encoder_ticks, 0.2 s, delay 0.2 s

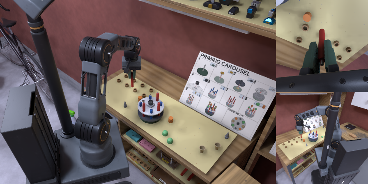R joints -54 13 105 0 62 -20, 308 340 177, -1 0 -100, -96 29 1, 13. Torso joints 531. Base. Camera 79 -675 922, 19 74 -64, 97 -26 -2
1436,2200,3240,2053,2753,1825,13,531,0,0,2048

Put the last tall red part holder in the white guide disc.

1560,2096,3357,2049,2743,1704,0,531,0,0,2048
